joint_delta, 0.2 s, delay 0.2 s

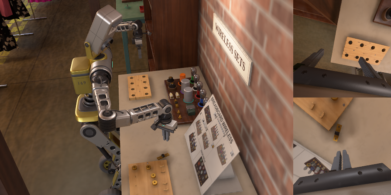R joints 82 85 -88 108 -92 85 -31, 367 -426 84, 0 0 -100, -81 59 0, 6. L joints 107 93 -90 128 -80 104 -143, 290 370 192, 0 0 -100, 0 -100 0, 110. Torso joints 371. Base. Camera 242 -1636 1216, 3 82 -58, 99 -9 -7

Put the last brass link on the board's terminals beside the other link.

R474541495488497468635518 B500500500
